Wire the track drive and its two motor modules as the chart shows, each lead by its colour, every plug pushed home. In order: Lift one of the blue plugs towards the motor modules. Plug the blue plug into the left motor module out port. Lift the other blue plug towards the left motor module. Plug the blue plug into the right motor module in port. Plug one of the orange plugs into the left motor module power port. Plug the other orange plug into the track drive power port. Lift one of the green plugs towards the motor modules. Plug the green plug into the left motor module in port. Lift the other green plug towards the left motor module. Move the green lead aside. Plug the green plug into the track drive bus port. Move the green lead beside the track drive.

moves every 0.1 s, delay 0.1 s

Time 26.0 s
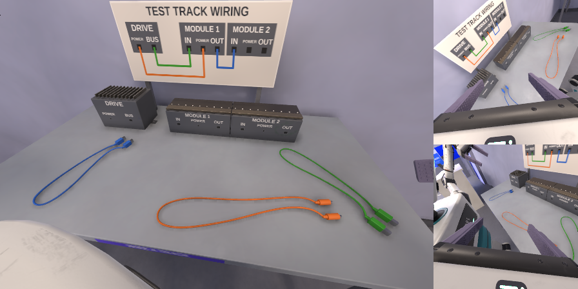C540 R547536269425552540563539567128e623565214 L406514333553567552554520418128e369528251 E528540

hold
R500498500 L500498500
R500492500e500492500 L500492500e500492500
R500484500e500484500 L500484500e500484500
R500478500e500478501 L500478500e500478501
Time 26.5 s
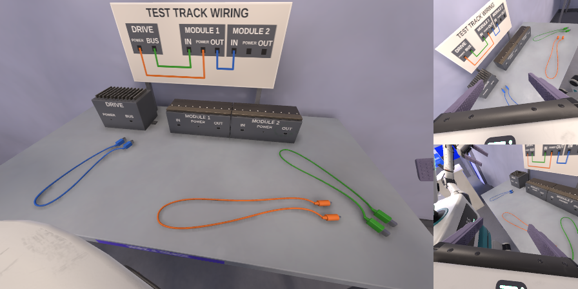C540 R547535269425552540563539567128e623566214 L406514333553567552554520418128e369529251 E528540

R500475500e500476502 L500475500e501476501
R500476500e500477501 L500476500e501477501
R500478500e500478500 L500478500e500479500
R500479500e500479500 L500479500e500479500
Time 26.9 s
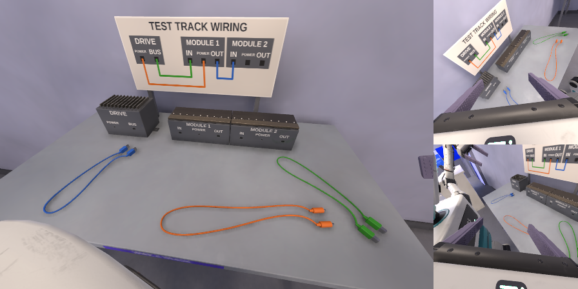C540 R547534269425552540563539567128e624565215 L406512333553567552554520418128e369528252 E528540

R500480500e500480499 L500480500e500480500
R500480500e500480500 L500480500e500480500
R500481500e500481500 L500481500e500481500
R500485500e500484498 L500485500e499484498
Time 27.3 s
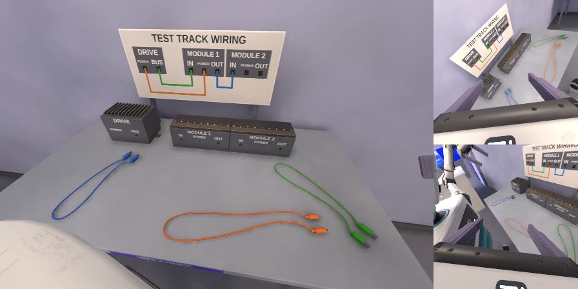C540 R547534269425552540563539567128e624565215 L406512333553567552554520418128e369528252 E528540

R500492500e499491496 L500492500e499490497
hold
hold
hold
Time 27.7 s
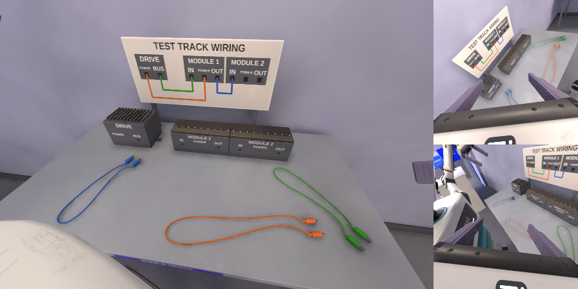C540 R547536269425552540563539567128e623566214 L406515333553567552554520418128e369528251 E528540

hold
hold
B502500507
B505500521
R500500501 L499500500 B510500539
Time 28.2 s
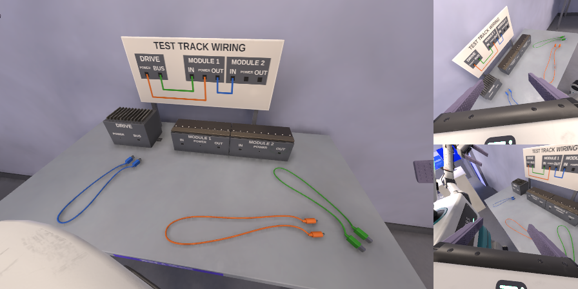C540 R547536269425552540563539567128e623566214 L406514333553567552554520418128e369528251 E528540

B513501552
L499500500 B515501559
R499500501 B515501559
B513500551
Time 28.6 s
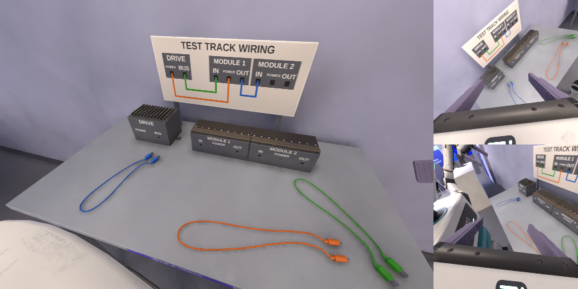C540 R547536269425552540563539567128e623566214 L406514333553567552554520419128e369528251 E528540

B510500538
B505500520
L501500500
R501499498 L501500500
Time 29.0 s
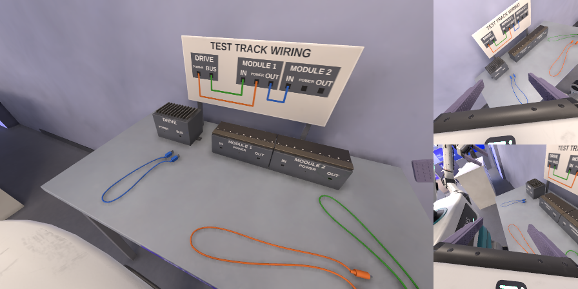C540 R547536269425552540563540567128e623566214 L406514333553567552554520419128e369528251 E528540

hold
hold
hold
hold
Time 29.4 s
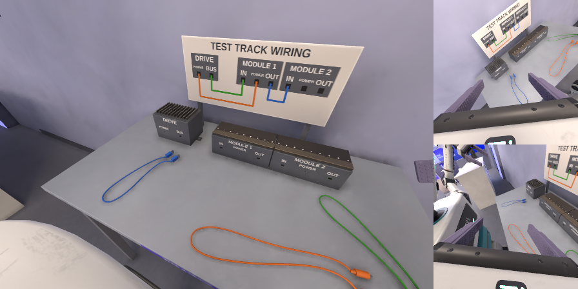C540 R547536269425552540563539567128e623566214 L406514333553567552554520418128e369528251 E528540

hold
E490502
E465507
E435513
E416517
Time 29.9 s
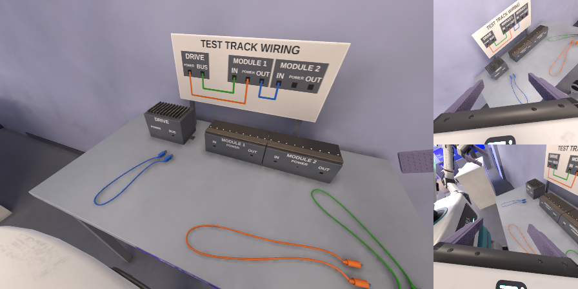C541 R544535273422552534557539572128e624565224 L398514325549567556561520423128e367528241 E523541

E418517
E442512
hold
hold
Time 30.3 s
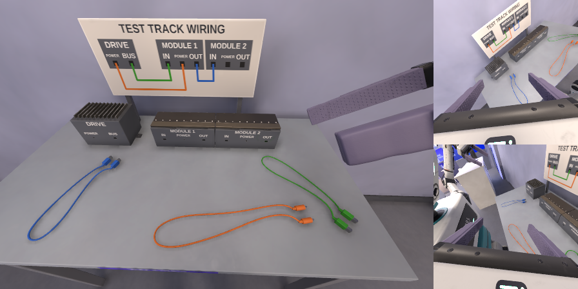C545 R527534284415552508532539586128e619564263 L372513289529567569582520446128e370526199 E505544

hold
hold
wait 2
L502508505498499500460
L505518511496497500460
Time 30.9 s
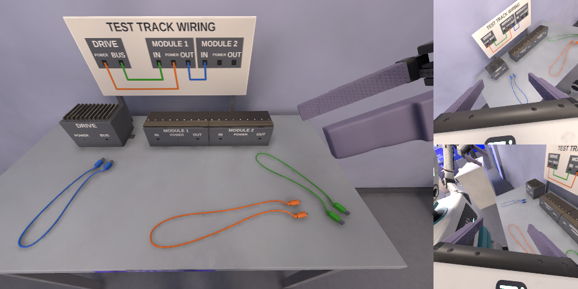C545 R526534285415552506530539587128e618564266 L371513286527567569583520448128e371526195 E503545

L508527518494496500460
L510533522494496500500
L512538525494496500460
L512540527494496500460
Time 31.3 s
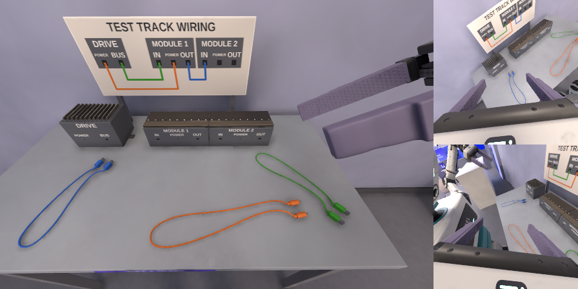C545 R526534285415552506530539587128e618564266 L374524293524572565586516451105e370527196 E503545

L512541528494497500460
L513542528495497500460
L513542528495496500472
L512541527495496500500
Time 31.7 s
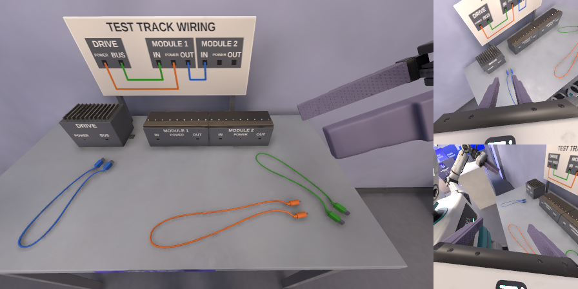C545 R526534285415552506530539587128e618564266 L380542305520578559588512454027e369527200 E503545

L512541527495497500500
L513541528495497500500
L512541528495496500500
L512542527495496500500
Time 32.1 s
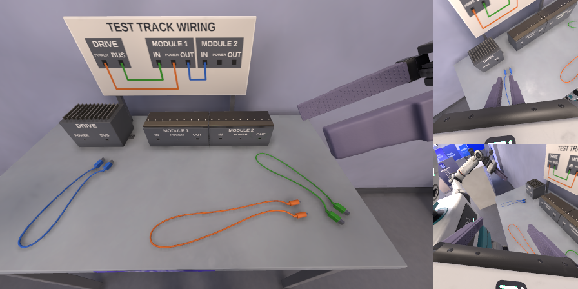C545 R526534285415552506530539587128e618564266 L385560317517583553591508458019e366526210 E503545

L512542526495496501500
L512542526495496501500
L512542526494496500500
L511542526494496500500
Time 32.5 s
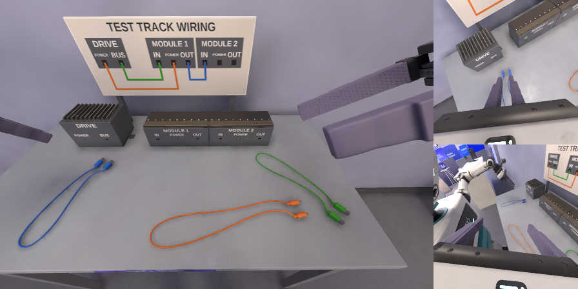C545 R526534285415552506530539587128e618564266 L391579329514587547593505463019e363533226 E503545

L510544525495496500500
L510544524495496501500
L510544522495496501500
L510544521495496500500e511527529
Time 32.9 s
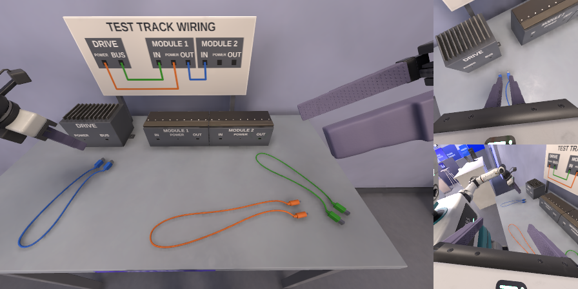C545 R526534285415552506530539587128e618564266 L396599340511591540595502468019e364549243 E503545

L508541517496497500500
L506534513497498501500
L503524507
L501515504
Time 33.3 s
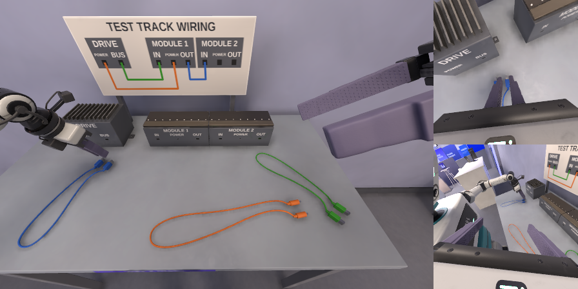C545 R526534285415552506530539587128e618563266 L400617348510594533596500473019e369559254 E503545

L500507501500500500500
hold
hold
hold
hold
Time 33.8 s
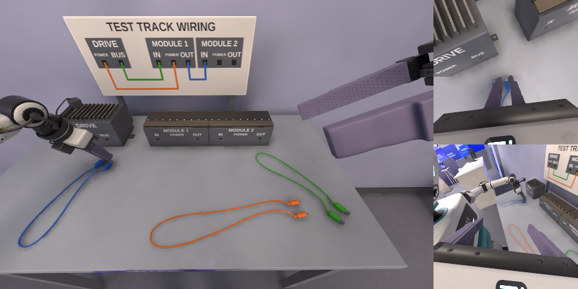C545 R526534285415552506530539587128e618564266 L400621349509594533596500473019e370561255 E503545

hold
L501508500500500500508
L501516500
L501517500
L500514500
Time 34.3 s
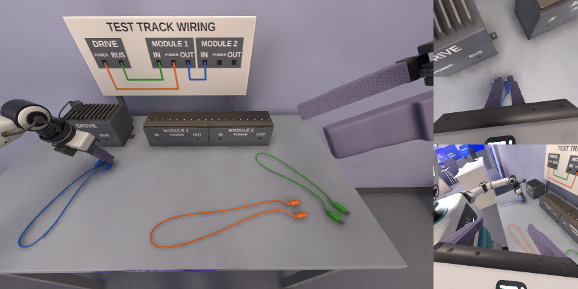C545 R526534285415552506530539587128e618564266 L400624349509594533596500473027e370562255 E503545

L500510500
L500507500
hold
hold
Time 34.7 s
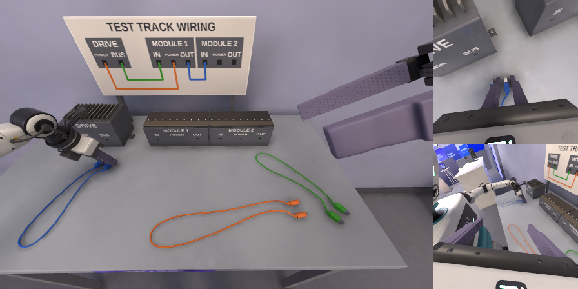C545 R526534285415552506530539587128e618564266 L400629349509594533596500473027e370563255 E503545

L500500500500500500473
hold
hold
hold
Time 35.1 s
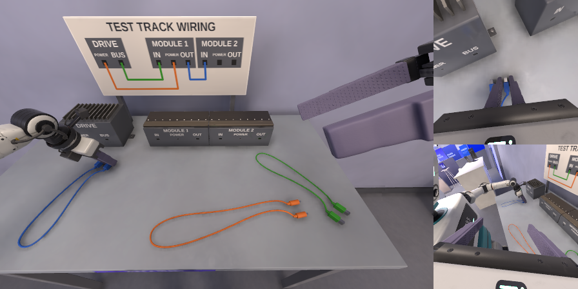C545 R526534285415552506530539587128e618564266 L400629349509594533596500473014e370563255 E503545

hold
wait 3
R497504505498504499460 L500490500
R493510511496509499460 L502478500500500499500
R488517518494513499460 L511471499499498494500
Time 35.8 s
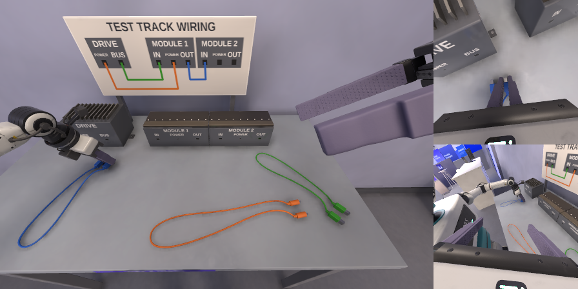C545 R525535287416553508534541585128e618563266 L400626349509594533596500473013e370563255 E503545

R483524526493515498500 L522469500498495488500
R479528532492516498460 L533469501498494485500
R478530535492517498460 L542469501498494484500
R478531536493517498460 L547472500497494484500
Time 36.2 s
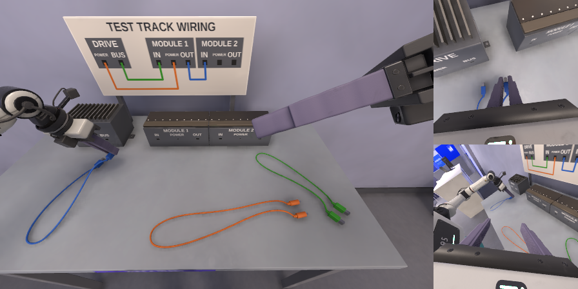C545 R517546299421557521553549569076e617564267 L412612349524592532596482480013e370561257 E503545

R478531535493516498460 L550474500498494484500
R477531535493516498500 L551478500498494484500
R477531535493517497500 L551479500498494484500
R477531535493517497500 L552482500498494484500
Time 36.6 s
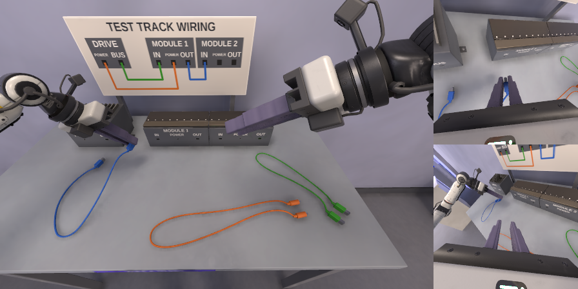C545 R507560314429563532569553549026e611566273 L434601349542585532591459490013e373563261 E503545

R477531535493517498500 L553484500498493483500
R477531534493517498500 L554485501498493483500
R478531533493517498500 L554486501498493482500
R480528529494515498500 L554489502497493481500
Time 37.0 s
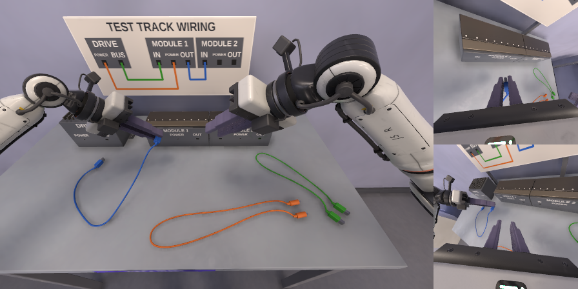C545 R497574329441570541580555523026e598568282 L457594349558573535578437501013e377567266 E503545

R483524523495511498500 L552491502497493481500
R488518516497507499500 L547493503498493484500
R492512510499504500500 L539496503499494487500
R494510506 L527498503500497491500
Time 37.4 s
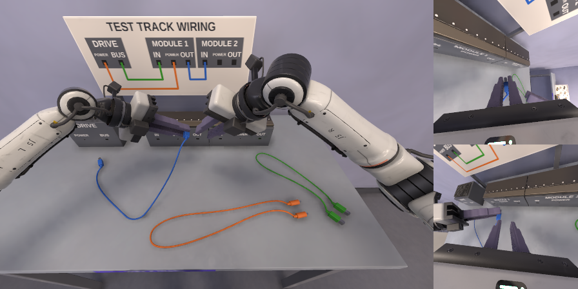C545 R491583338448574544584554508026e588570286 L479591350572558539559420512013e383575270 E503545

R493510506 L516500502500499495500
R493508505 L507501501
R495506504
L500500500
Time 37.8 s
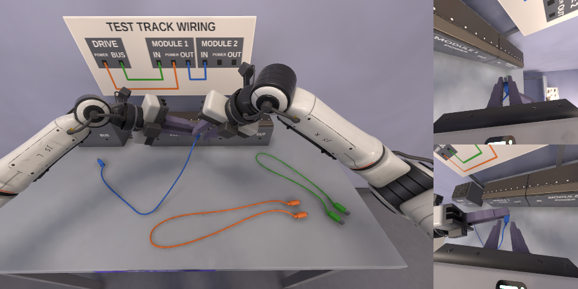C545 R488587340449573544584554507026e585571287 L485591351575553540553416513013e387579271 E503545

hold
R500500500
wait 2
R497505503
R494509506500501500500
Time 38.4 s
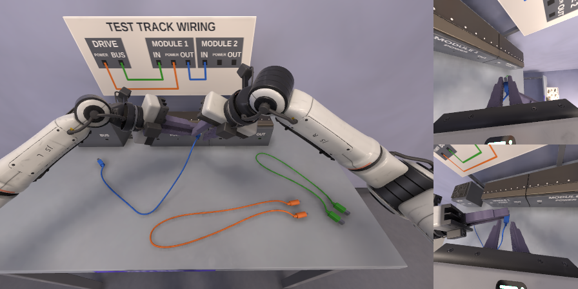C545 R488587341448573544584554507026e585572287 L485591351574553540553416513013e387579271 E503545

R493510506
R494509505
R497505503
hold
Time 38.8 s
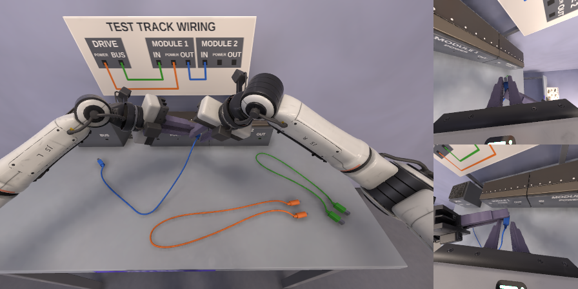C545 R485591343449574545584554507026e582573287 L485591351574553540553416513013e387579271 E503545

hold
R500500500500500500474
hold
hold
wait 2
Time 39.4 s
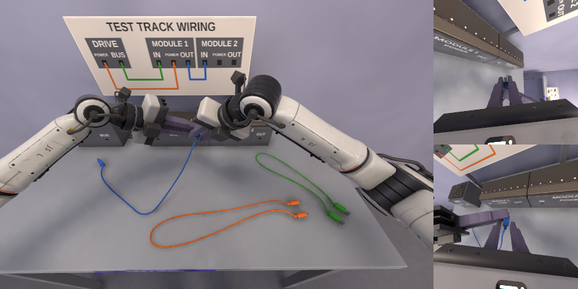C545 R485592344449573545584554507018e582574287 L485591351574553540553416513013e387579271 E503545

hold
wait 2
L500500500500499500510
hold
hold
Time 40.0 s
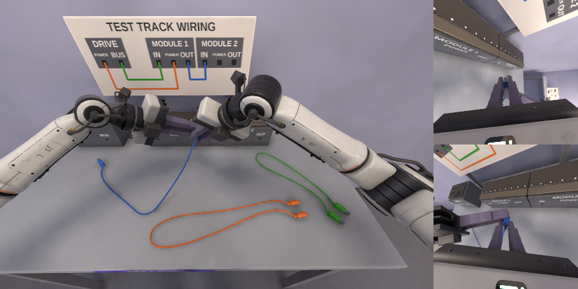C545 R485592343449573544584554507015e582574287 L485591351574553540553416513013e387579271 E503545

hold
hold
hold
L498498499
L494496497
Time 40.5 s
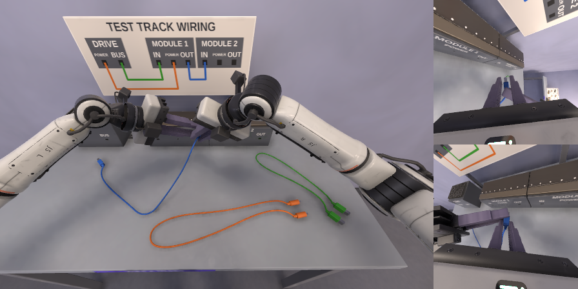C545 R485592344449574545584554506015e582574287 L485591351574553541553416513023e387579271 E503545

R502504500501500498500 L489493494
R505513499502501494500 L485490492
R509525496502502490500 L477491492499498503504
R513536494502502487500 L466496493497495509500
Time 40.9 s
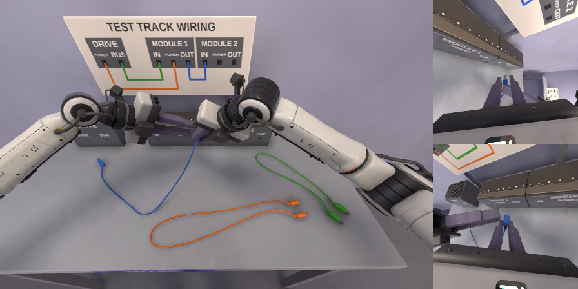C545 R486594343452575546586551507015e582574287 L481588348574553541553416513023e383577268 E503545

R511543497503503483500 L455501495495492513500
R505546503504504479500 L447506498494491515500
R495539513504504478500 L442510500494490515500
R485527525504504480500 L441513502495490515500
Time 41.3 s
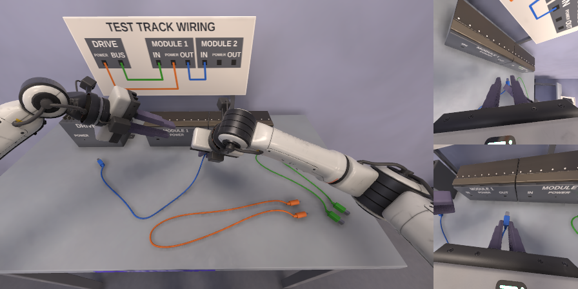C545 R490612343474582551596527505015e577576287 L462588346559568544565428525027e375568263 E503545

R482516530503503484500 L442515503495491515500
R484507529502501489500 L442516504494491516500
R489502524502500494500 L443517504494490516500
R493501517 L444519505495489516500
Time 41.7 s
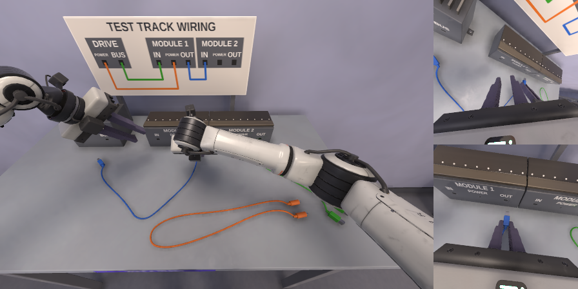C545 R483621354498584555600502501015e555571291 L436594347535582545574446540027e371561259 E503545

R497501510501500500500e492494502 L444521505495489517500
R499500505 L444522505494489518500
L446525505493488519500
L448528505493487520500
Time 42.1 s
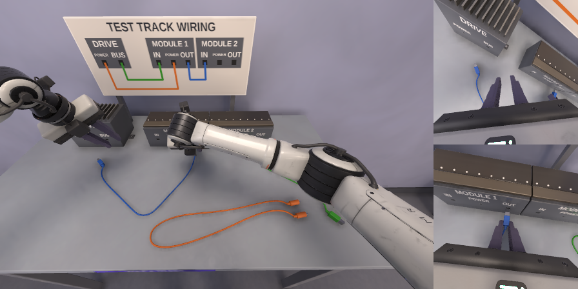C545 R481622359500583556600500501015e551568292 L411603350506591541577470556027e371560259 E503545

L454529504495489519500
L463529502496491515500
L475525501497493510500
L487519500498496506500
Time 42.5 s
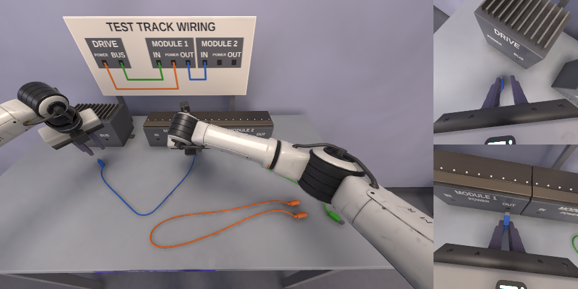C545 R481622359499583556600500501015e551568292 L391615351475592531571495570027e374563263 E503545

L495511500
hold
L500501500
hold
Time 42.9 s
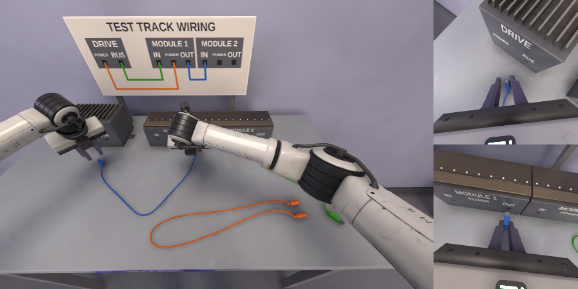C545 R481622359499583556600500501015e551568292 L387621351470591529569500573027e375565264 E503545

hold
hold
R500500503
R500500507 L500501500
R499500508 L501507500
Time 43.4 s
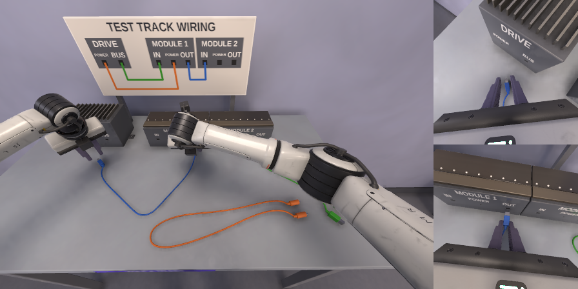C545 R482622360499583556600500501015e551568292 L387621351470591529569500573027e375565264 E503545

R499500507 L501514500
R500499507 L501516500
R500499507 L500514500
R500500509 L500510500
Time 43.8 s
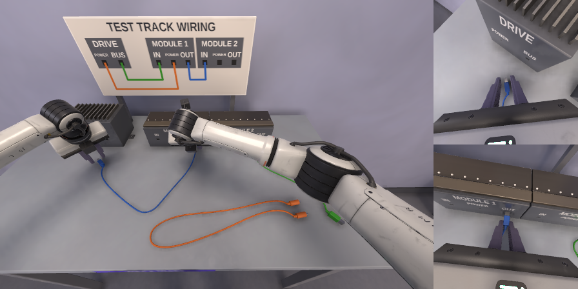C545 R481622363500583556600500501015e549567292 L387626351470591529569500573027e376567264 E503545

R500500512 L500507500
R500500513
R500500515501500500500
hold
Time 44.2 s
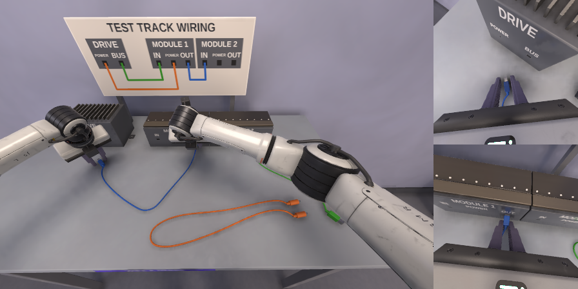C545 R481622366500583555600500501015e547566292 L387629351469591529569500573027e376568264 E503545

R500500509
R500500504
R500500499
R500500499
